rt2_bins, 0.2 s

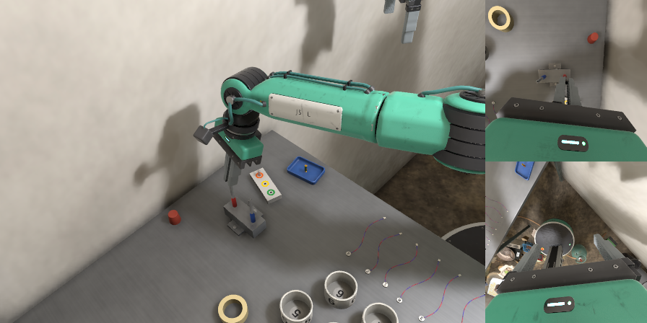R 435 -250 299, 0 0 -100, 0 -100 0, 110. L 824 -31 125, 27 13 -95, 45 -89 0, 6. Camera 765 567 818, 3 -68 -73, -99 7 -11

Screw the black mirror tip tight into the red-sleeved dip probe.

0 128 128 128 128 128 128 0 128 129 128 127 127 59 255
